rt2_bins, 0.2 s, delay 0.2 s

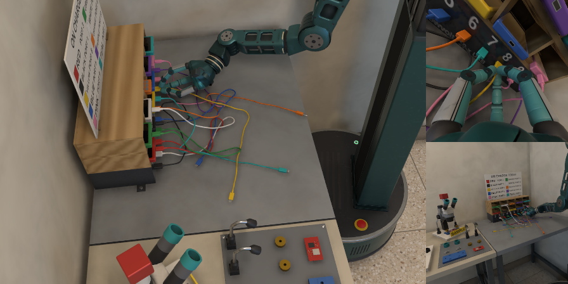R 600 89 41, 92 28 -27, 34 -92 22, 2, tips 0 -9 153, 7 4 152, -9 5 154. Base. Camera 245 1081 1058, 13 -61 -78, -99 -14 -6

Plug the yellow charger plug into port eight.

0 129 129 129 128 128 128 255 128 128 128 128 128 128 128 128 128 128 128 128
